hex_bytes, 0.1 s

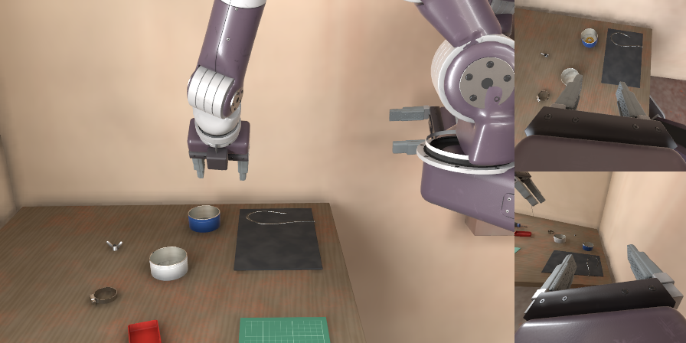R 295 348 1096, -98 7 16, 11 -41 90, 94. L -69 340 864, -3 78 63, 100 7 -3, 63. Camera 1383, -1 37 93, 100 2 0

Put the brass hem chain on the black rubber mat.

8008008008008008000008517CE8FE7F37C07AA722
